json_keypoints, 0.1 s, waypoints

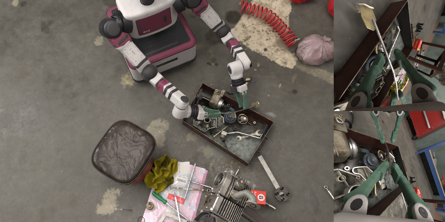R 580 135 136, 31 87 -37, 80 -3 60, 6. L 584 283 106, 75 -7 -66, 66 21 72, 24. Camera 1215 -266 2072, -36 8 -93, 38 92 -7
{"right": {"points": [543.1, 30.5, 181.3, 570.1, 135.7, 128.7, 590.7, 135.0, 144.0]}, "left": {"points": [494.1, 291.6, 184.8, 598.4, 287.8, 121.7, 569.5, 278.4, 89.9]}}

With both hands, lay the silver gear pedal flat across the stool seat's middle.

{"right": {"points": [542.0, 30.1, 180.9, 572.1, 135.1, 130.1, 588.2, 134.3, 142.0]}, "left": {"points": [499.7, 312.7, 192.0, 605.5, 308.1, 128.2, 563.2, 298.1, 86.9]}}
